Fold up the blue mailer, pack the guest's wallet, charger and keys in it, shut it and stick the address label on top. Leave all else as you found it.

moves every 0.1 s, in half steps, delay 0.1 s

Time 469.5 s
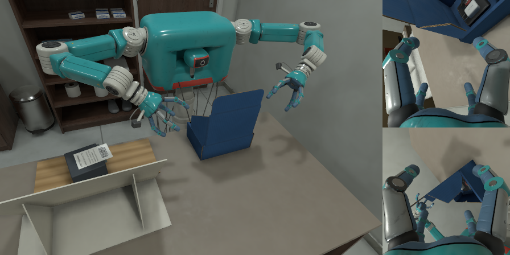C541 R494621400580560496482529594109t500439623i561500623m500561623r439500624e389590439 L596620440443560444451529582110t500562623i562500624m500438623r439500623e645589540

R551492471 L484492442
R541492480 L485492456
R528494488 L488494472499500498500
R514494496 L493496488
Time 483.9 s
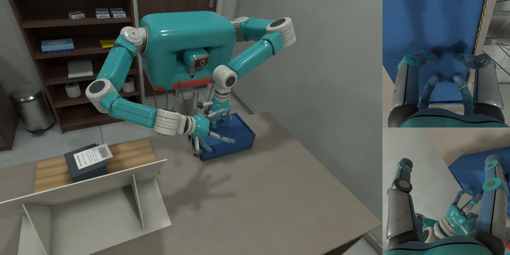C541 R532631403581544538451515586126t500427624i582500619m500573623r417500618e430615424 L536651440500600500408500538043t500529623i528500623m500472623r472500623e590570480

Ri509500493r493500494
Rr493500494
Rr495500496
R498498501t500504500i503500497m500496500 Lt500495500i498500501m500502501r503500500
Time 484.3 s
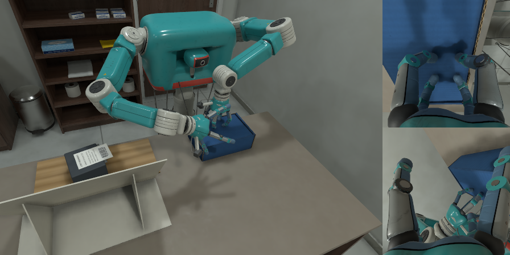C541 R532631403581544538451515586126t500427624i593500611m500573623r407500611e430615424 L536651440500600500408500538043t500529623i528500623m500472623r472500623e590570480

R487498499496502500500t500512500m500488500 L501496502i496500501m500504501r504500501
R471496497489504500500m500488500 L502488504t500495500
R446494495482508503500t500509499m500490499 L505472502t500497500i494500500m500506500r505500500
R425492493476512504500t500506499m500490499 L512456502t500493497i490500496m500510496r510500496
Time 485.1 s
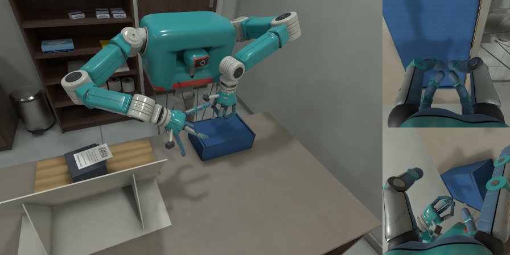C541 R510631400582554515461535585091t500445623i593500611m500550623r404500608e405609430 L542641439500600500408500538013t500514619i512500619m500488619r488500618e595565484

R392506503459520507500t500508500m500488500 L575454496
R394510507457522507500t500508500m500488500 L562462497i502500500m500498500r498500500
R393514509457522507500t500508500m500488500 L545472498e521486519
R400514511459522507500t500510500m500488500 L530480498
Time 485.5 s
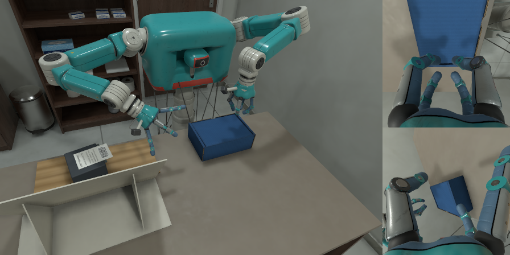C541 R487632399580559485471558576068t500454623i593500611m500536623r404500608e383599445 L557631438499600500408500538029t500522623i522500623m500479623r479500623e605561490

R426510510469516505500t500512500m500495500
R452506510480510504500t500512500m500495500 L504496500
R464506507485508505500t500513500m500496500
R464506507484508503500t500503499m500493498
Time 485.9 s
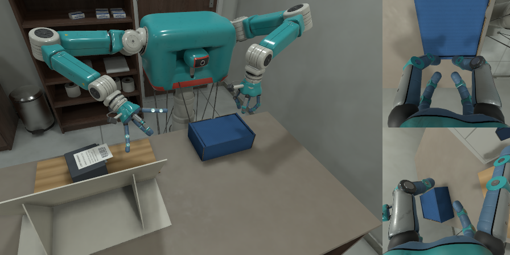C541 R470635400574556462477574564045t500468623i593500611m500526623r404500608e373585459 L561629438500600500408500538030t500522623i522500623m500478623r478500623e606560492

R461506506484508503500t500511495i501500499m500480492r502500502
R466504506486508502500t500504499i503500498m500496499r501500500
R473504507488506503500t500511496i501500499m500489495r502500501
R478504510490504502500t500499503i503500497m500510504r499500499
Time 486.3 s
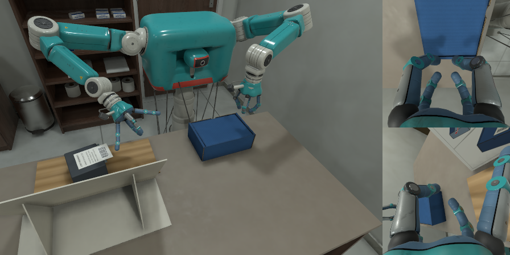C541 R463636401570552452479580556021t500479621i593500611m500513619r405500610e371578465 L561629438500600500408500538030t500522623i522500623m500478623r478500623e606560492

R481504511492504501500r498500498
R481504511491504500500t500495503r498500498
R480502509489504500500r497500497
R478502510490506502500r498500498
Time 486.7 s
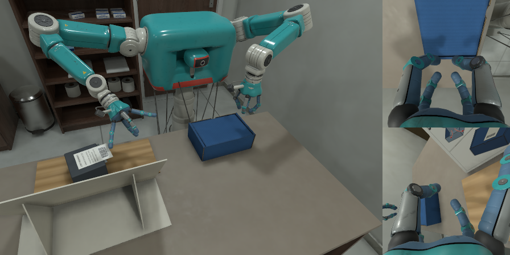C541 R458638403568549446479584551029t500478623i596500609m500521623r408500612e369578469 L561629438500600500408500538030t500522623i522500623m500478623r478500623e606560492

R478502510490506502500r496500496
R477504508492504501500
R472504510487506501500
R447512523477512503500
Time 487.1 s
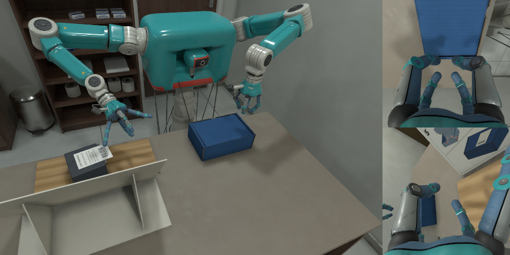C541 R454639404566546441480587546032t500477623i596500608m500522623r408500612e365583474 L561629438500600500408500538030t500522623i522500623m500478623r478500623e606560492

R419520539466518506500
R404524546459520507500
R408524544459520507500
R419524535466518506500
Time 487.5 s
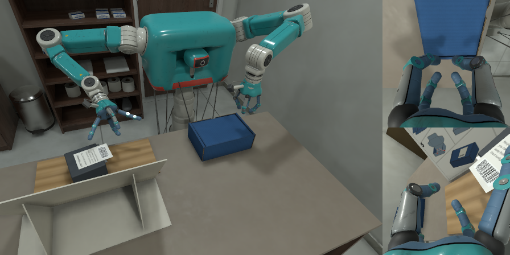C541 R438642411557533425481594528032t500477623i596500608m500523623r408500612e358603498 L561629438500600500408500538030t500522623i522500623m500478623r478500623e606560492

R431522528473514503500
R451516519483508501500
R471510513492506501500
R487504506496502502500
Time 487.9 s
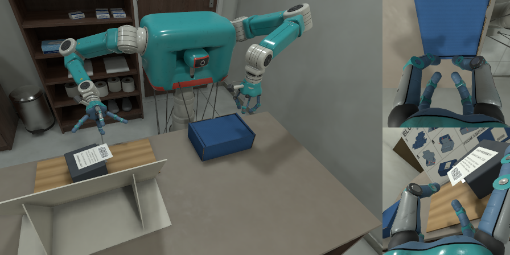C541 R423647417547519414480597510032t500477623i596500608m500523623r408500612e364621524 L561629438500600500408500538030t500522623i522500623m500478623r478500623e606560492

R494500502
hold
hold
R504502489
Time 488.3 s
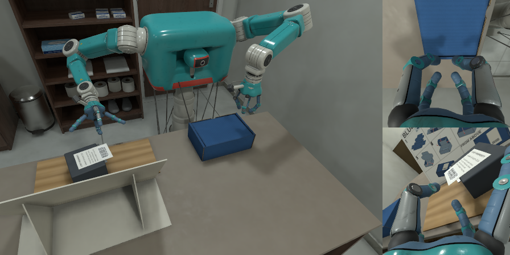C541 R422648417547518413479597509032t500477623i596500608m500523623r408500612e365622527 L561629438500600500408500538030t500522623i522500623m500478623r478500623e606560492

R509510476
R514516461499498498500
R517518453500496500500
R517516458
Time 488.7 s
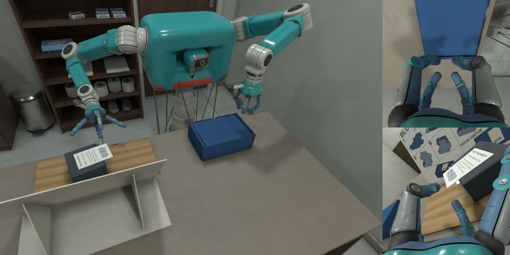C541 R423650413547517413480598508032t500477623i596500608m500523623r408500612e365625521 L561629438500600500408500538030t500522623i522500623m500478623r478500623e606560492

R511512471500498500500
R505504487
hold
hold
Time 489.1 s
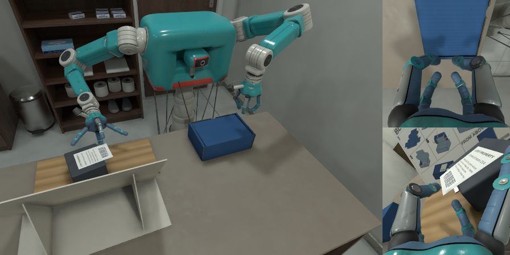C541 R426653406549517414480598508032t500477623i596500608m500523623r408500612e365629513 L561629438500600500408500538030t500522623i522500623m500478623r478500623e606560492

R504498494
R511498484
R514498477
R516498471
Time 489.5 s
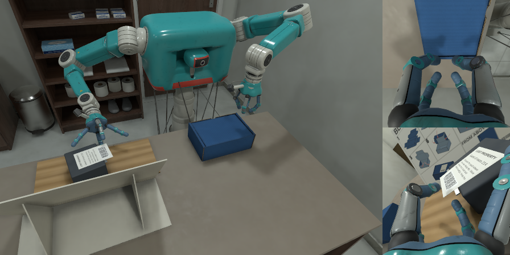C541 R427653404549517414479598508032t500477623i596500608m500523623r408500612e365629511 L561629438500600500408500538030t500522623i522500623m500478623r478500623e606560492

R515498474
R512500482
R507498491
hold
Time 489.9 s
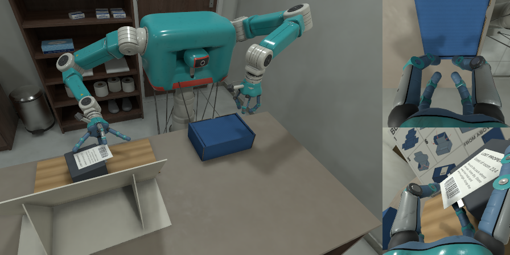C541 R430654399549517414479598508032t500477623i596500608m500523623r408500612e365630504 L561629438500600500408500538030t500522623i522500623m500478623r478500623e606560492

hold
hold
Rt500506500m500495500
hold
Rt500506500m500495500
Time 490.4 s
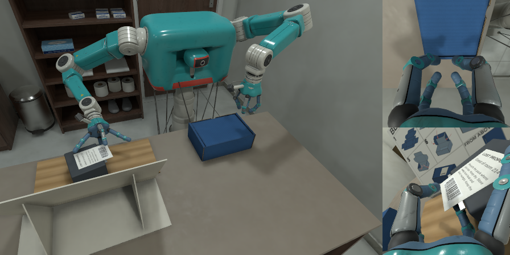C541 R431653398549517414479598508030t500478624i596500608m500522623r408500612e365630503 L561629438500600500408500538030t500522623i522500623m500478623r478500623e606560492

Rt500506500m500495500
Rt500506500m500495500
Rt500506500m500494500
Rt500506500m500494500
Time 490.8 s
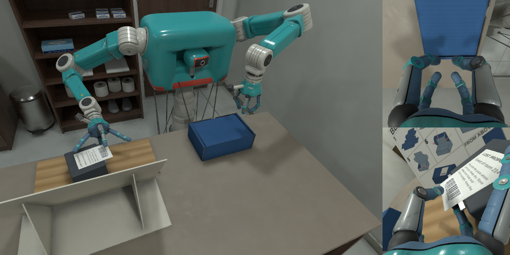C541 R431653398549517414479598508016t500487624i596500608m500516623r408500612e365630503 L561629438500600500408500538030t500522623i522500623m500478623r478500623e606560492

Rt500506500m500494500
Rt500506499m500494499
Rt500505499m500494499
Rm500494500
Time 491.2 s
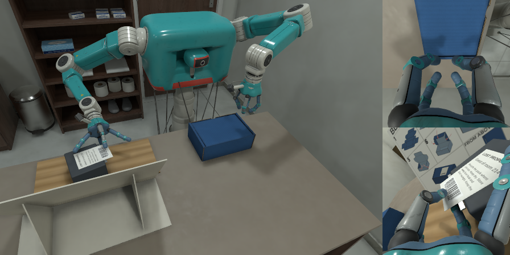C541 R431653398549517414479598508002t500494624i596500608m500509624r408500612e365630503 L561629438500600500408500538030t500522623i522500623m500478623r478500623e606560492

Rt500502499m500497498
Rt500507495i497500503m500490493r497500498
Rt500512492i495500504m500483488r501500500
Rt500513492i495500504m500481487r503500503
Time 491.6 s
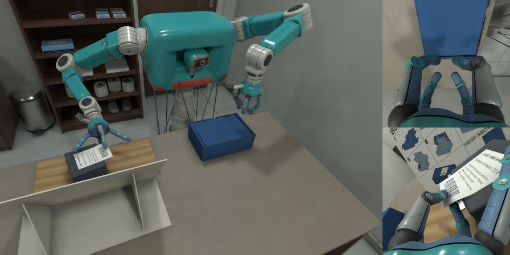C541 R431653398549517414479598508000t500496623i596500609m500507623r407500612e365630503 L561629438500600500408500538030t500522623i522500623m500478623r478500623e606560492

Ri495500504r505500504
Ri495500504r505500504
R500496504i495500504r506500504
R502492506i494500504e502502504
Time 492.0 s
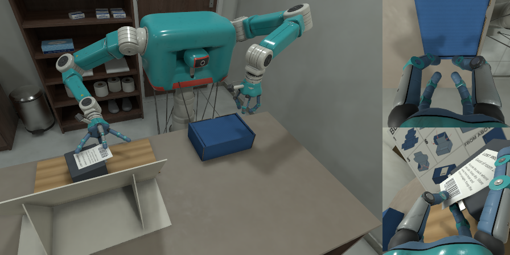C541 R431654398549517414479598508000t500497622i590500614m500506622r411500615e365630503 L561629438500600500408500538030t500522623i522500623m500478623r478500623e606560492

R508486508i494500504r504500502e500500504
R512480512i495500503r504500503
R511474510i495500503r505500503
R508464508
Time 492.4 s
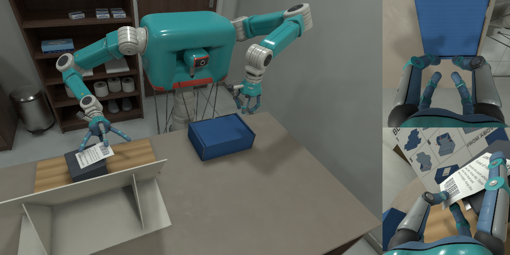C541 R432651400549517414479598508000t500497622i583500618m500506622r417500618e365630503 L561629438500600500408500538030t500522623i522500623m500478623r478500623e606560492

R497456514i497500502r500500499
R487450530i498500501r500500499
R478456540r501500500
R478466540r504500502
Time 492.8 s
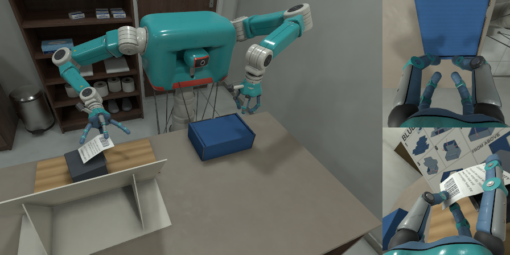C541 R432643403549517414479598508000t500497622i580500621m500506622r420500620e362622505 L561629438500600500408500538030t500522623i522500623m500478623r478500623e606560492

R484480529
R491490515
hold
hold
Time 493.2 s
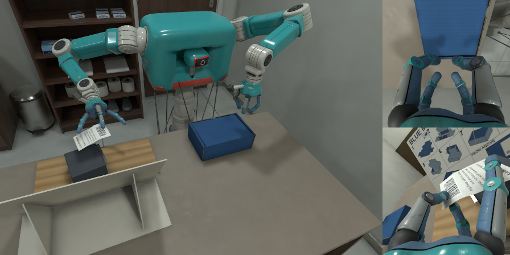C541 R428638409549517414479598508000t500497622i579500621m500506622r423500621e361617512 L561629438500600500408500538030t500522623i522500623m500478623r478500623e606560492

hold
R500498500
hold
hold
R500498500
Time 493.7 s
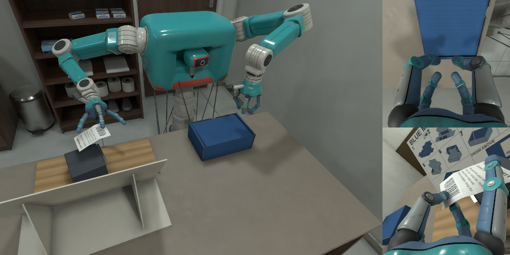C541 R428638409549517414480598508000t500497622i579500621m500506622r424500622e361617512 L561629438500600500408500538030t500522623i522500623m500478623r478500623e606560492

hold
hold
R516494502502494499500 Lt500495500i496500500m500504500r504500500
R537490504504490498500 Li495500500m500505500r505500500
R562484508503482497500 Lt500495500i495500500m500505500r505500500
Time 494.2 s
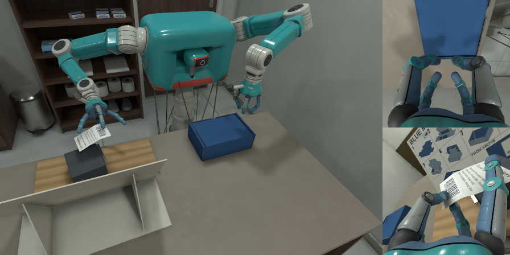C541 R430638409550518415480598508000t500497622i579500621m500506622r424500622e360616511 L561629438500600500408500538029t500521623i521500623m500479623r479500623e606560492

R585478509505476496500 Lt500495500i495500500m500505500r505500500
R596474511507472495500 Lt500497500
R601474511507470497500 Lt500492496i489500495m500511495r511500495
R599474512507470495500 Lt500498500i497500500m500503500r503500500
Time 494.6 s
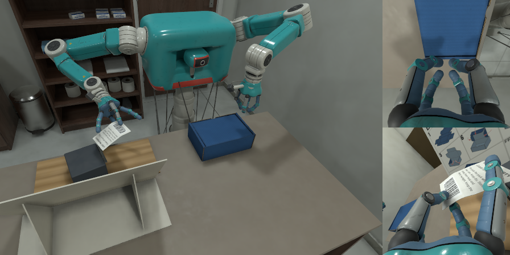C541 R447634411564519425481598508000t500497622i579500621m500506622r424500622e360612498 L561629438500600500408500538016t500514623i515500623m500485623r485500623e606560492

R599474512507470495500 Lt500493497i490500495m500510495r510500495
R600476515507468497500 Lt500488493i483500489m500517489r517500489
R599480518509468496500e531484406 Lt500503501i503500502m500497502r497500502
R592484521509468496500e537492414 Lt500505503
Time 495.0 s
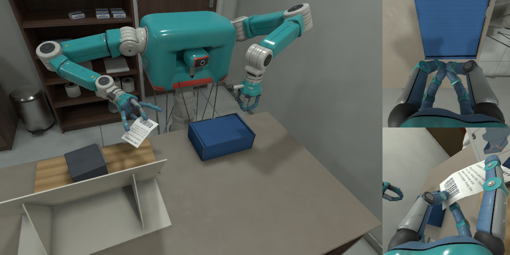C541 R469630413579520442482598509000t500497622i579500621m500506622r424500622e363606477 L561629438500600500408500538001t500507620i507500619m500493620r494500619e606560492

R586486524508468499500e539486418
R583490525508468499500
R583490525508468499500
R583490525508468499500 L500498500r499500500
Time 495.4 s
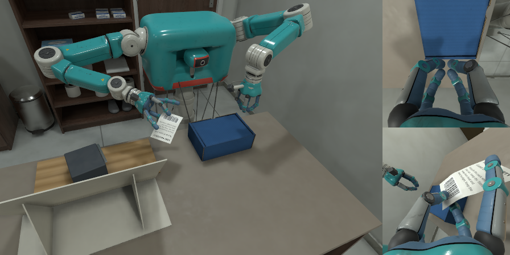C541 R489627419591521464482598512000t500497622i579500621m500506622r424500622e372604459 L561629438500600500408500538011t500512623i512500623m500488623r488500623e606560492

R584490527509468500500 L501498497
R584494529511466500500 L503500492503500501500
R583500532511462500500 L507502482505502502500
R582506534510460502500 L510504472507502501500
